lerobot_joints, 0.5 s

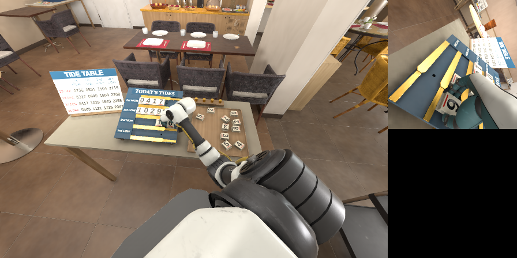R joints 18 15 102 27 -78 -46, 535 -283 84, 24 -24 -94, 71 70 0, 34, tips 15 22 124, 24 71 125, 6 71 125, -10 43 56, -22 42 51. Torso joints 359. Base. Head -40 50. Camera 63 -53 674, 47 -41 -78, -64 -77 2
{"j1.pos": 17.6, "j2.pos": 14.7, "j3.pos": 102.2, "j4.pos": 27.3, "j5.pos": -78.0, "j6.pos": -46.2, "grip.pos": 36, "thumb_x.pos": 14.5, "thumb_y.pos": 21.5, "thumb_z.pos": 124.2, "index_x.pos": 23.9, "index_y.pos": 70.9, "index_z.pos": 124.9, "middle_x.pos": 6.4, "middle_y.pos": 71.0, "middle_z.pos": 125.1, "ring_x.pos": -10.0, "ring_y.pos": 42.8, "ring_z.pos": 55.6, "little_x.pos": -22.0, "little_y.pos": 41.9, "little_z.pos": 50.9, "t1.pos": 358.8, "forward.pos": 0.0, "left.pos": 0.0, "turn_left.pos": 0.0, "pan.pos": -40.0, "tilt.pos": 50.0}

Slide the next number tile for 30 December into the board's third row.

{"j1.pos": 24.1, "j2.pos": 6.5, "j3.pos": 94.5, "j4.pos": 19.8, "j5.pos": -77.5, "j6.pos": -49.2, "grip.pos": 21, "thumb_x.pos": 16.8, "thumb_y.pos": 44.8, "thumb_z.pos": 118.2, "index_x.pos": 22.7, "index_y.pos": 59.5, "index_z.pos": 122.2, "middle_x.pos": 6.0, "middle_y.pos": 60.6, "middle_z.pos": 121.8, "ring_x.pos": -10.1, "ring_y.pos": 43.0, "ring_z.pos": 55.4, "little_x.pos": -21.6, "little_y.pos": 41.9, "little_z.pos": 51.1, "t1.pos": 358.7, "forward.pos": 0.1, "left.pos": 0.0, "turn_left.pos": 0.0, "pan.pos": -39.8, "tilt.pos": 49.9}
